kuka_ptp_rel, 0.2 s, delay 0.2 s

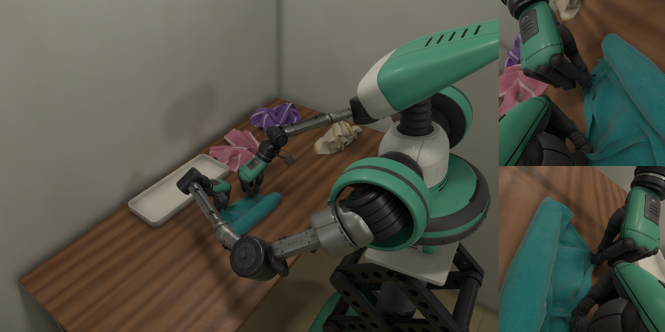R joints 69 34 -77 95 70 -49 -7, 507 11 796, 1 2 -100, 43 90 2, 0, tips 14 39 125, 17 51 126, 6 44 63, -10 41 57, -22 41 52. L joints 56 29 -45 72 85 -78 -69, 555 112 794, 2 -4 -100, 4 100 -4, 0, tips 7 -43 123, 18 -48 125, 6 -45 63, -10 -43 56, -22 -42 51. Torso joints 222. Base. Camera -70 814 1708, 46 -63 -62, -83 -56 -4

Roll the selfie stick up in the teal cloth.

R: GRIP(0.3)
